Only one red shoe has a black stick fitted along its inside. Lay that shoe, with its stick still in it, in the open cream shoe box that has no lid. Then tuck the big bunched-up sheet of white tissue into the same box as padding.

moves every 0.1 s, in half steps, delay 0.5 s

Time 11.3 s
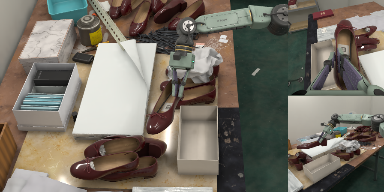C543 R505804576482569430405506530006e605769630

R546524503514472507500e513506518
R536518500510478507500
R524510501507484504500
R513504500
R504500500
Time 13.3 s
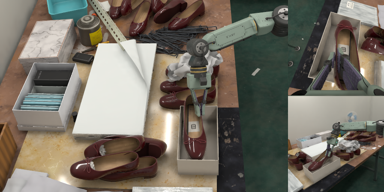C543 R523832577498583445401489488006e610779641

R498530504491500500500
R498530504490502502500
R499528502490500502500
R499524502491500500500
R500514500
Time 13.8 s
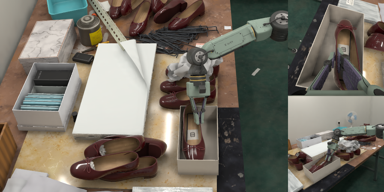C543 R523843577497580440401488489006e609786643

R500506500
hold
R500500500
R500500500500500500523
hold
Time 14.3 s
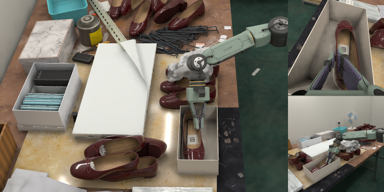C543 R522850577497575433401488490006e610795645

hold
hold
hold
hold
hold
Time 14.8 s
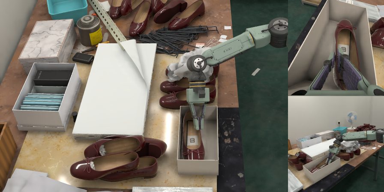C543 R522851577497574433401487490007e610795645

hold
R500478500
R500454500500500500503
R500424500
R499408502500500500510e505448494
R499400515503508499500
R500406531505518496516
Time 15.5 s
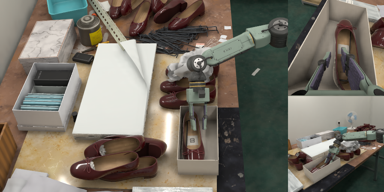C543 R522851577497574433401487490030e610795645

R502422548505526494500
R502440562505532494519
R502448566508536493500
R503450564508536493516
R501450564508536493500e537474516
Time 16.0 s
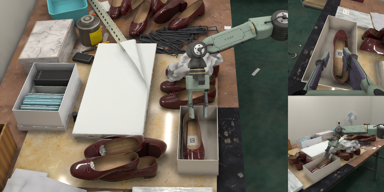C543 R522832578496575434401488493041e611784644

R500452565508536493519e531492518
R502458566508536493500e526494515
R502460566508536493512e524498515
R503464564508536493500e518502514
R502472566508536493512e516504513
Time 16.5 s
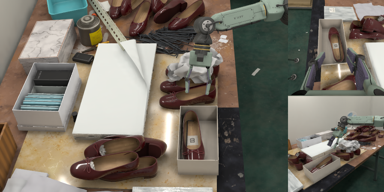C543 R522815594482580442403493521066e622770648

R502480566508536493500e512508511
R502484566508536493509e512500506
R502490566508536493500e513492505
R502496566508536493507e511496505
R502502566508536493500e510496503
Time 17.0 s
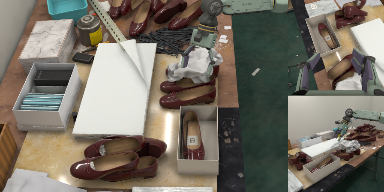C543 R523803611470585457415496552093e629769653

R503506564510534494506e508496502
R502504566510536494500e504498502
R503504564508536493505e499506502
R503506564508534493500e498504499
R503504555508530493503
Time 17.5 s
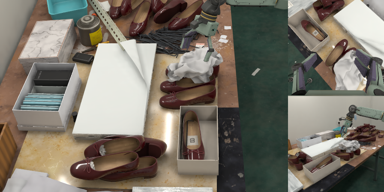C543 R523800629464589474436496577108e632769655

R503502547507526495500
R501502532505518498500
R500502518503510499500
hold
hold
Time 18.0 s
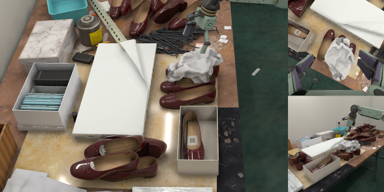C543 R524801646464593492464493593118e633770655

hold
R501520498
R499542497
R496568498500502500500
R495580497
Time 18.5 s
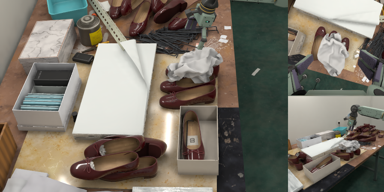C543 R524801654466594501477491597120e633768654

R497582496
R499576497
R499566497500502500500
R498556499
R500554500
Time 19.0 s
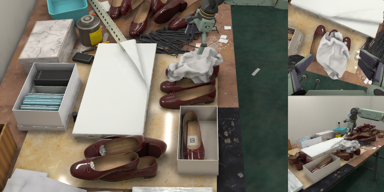C543 R524809653466594501477491597120e633771656

R500552500
R500548500
R500540500
R502524501
hold
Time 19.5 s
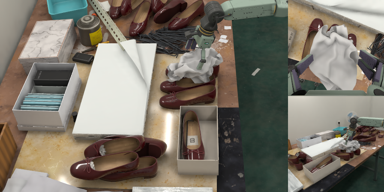C543 R523828652466594502479491597120e634779659

hold
R500502500500500500490
R498502499500500500490
R500500500500500500490
R500500500500500500490
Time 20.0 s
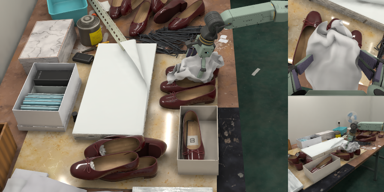C543 R524839652466594502479490597120e634784661

R499502502500500500490
R498502499500500500490
R498502499500500500490
R500502500500500500490
R500502500498500499490
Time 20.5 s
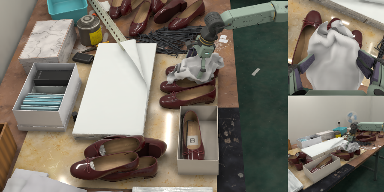C543 R524839652466594502479490597112e634784661

R500500500498500499490
R498500499500498500490
R500502500500500500490
R500502500500500500490
R500502500500500500490
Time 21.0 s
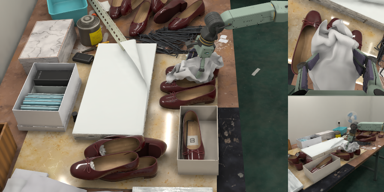C543 R524839653466594502479490597093e634784661

R499502502500500500490
R499502502500500500490
R500502500500500500490
R500502500500500500490
R501500503500500500490
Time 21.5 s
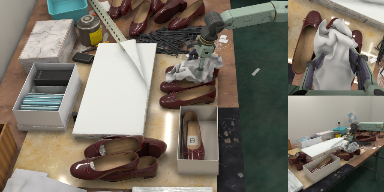C543 R524839652466594502479491597071e634784661

R499500502500500500490
R500500500501500498490
R500502500501500498490
R500502500500500500490
R500502500500498500490
